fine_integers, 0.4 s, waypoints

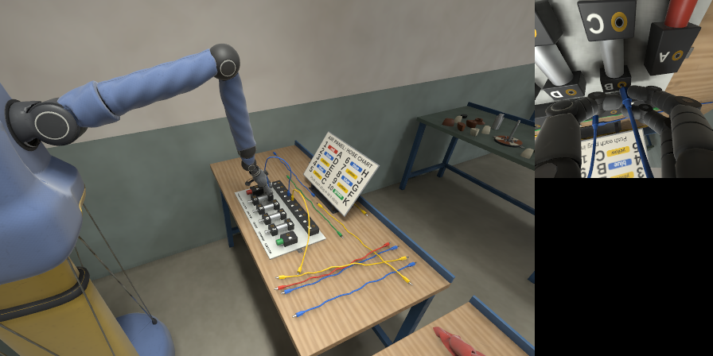R 267 -1001 923, 20 -46 -87, 98 2 22, 2, tips 0 -14 159, 15 14 162, -15 7 159. Base. Camera -902 -632 1847, 79 -24 -57, -31 -95 -2
26653,-100139,92323,19007,18345,-2453,192,0,-1375,15873,1517,1435,16247,-1517,699,15916,0,0,0

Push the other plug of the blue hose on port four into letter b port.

26655,-100154,92312,19063,18403,-2416,0,0,-236,15192,1517,-6,15496,-1517,123,15565,-37,-9,3
